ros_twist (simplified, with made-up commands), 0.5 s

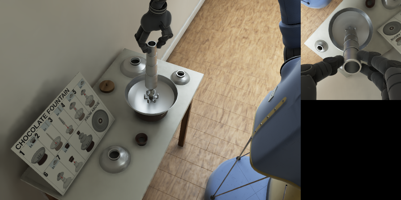R 655 -8 413, 11 -12 -99, 78 62 2, 26, tips 0 -25 176, 15 21 177, -15 26 178. Base. Camera 383 846 1169, 20 -60 -77, -95 -32 1

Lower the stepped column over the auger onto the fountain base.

twist: {linear: {x: 0.000, y: -0.001, z: -0.131}, angular: {x: 0.00, y: 0.00, z: 0.00}}
gripper: {position: 0.011}
thumb: {thumb_x: 0.000, thumb_y: 0.000, thumb_z: 0.000}
index: {index_x: 0.000, index_y: 0.000, index_z: 0.000}
middle: {middle_x: 0.000, middle_y: 0.000, middle_z: 0.000}
cmd_vel: {linear: {x: 0.000, y: 0.000}, angular: {z: 0.000}}
